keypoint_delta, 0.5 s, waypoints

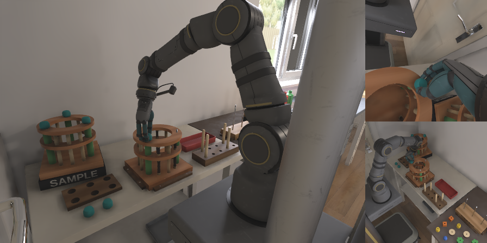R -108 270 603, 5 98 21, -26 22 -94, 19, tips 13 23 104, 20 55 105, 5 55 106. Base. Camera 442, 1 34 94, 100 -3 0

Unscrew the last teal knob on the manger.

R523501505432504471482497507t501518494i499491497m500491497 B500500500
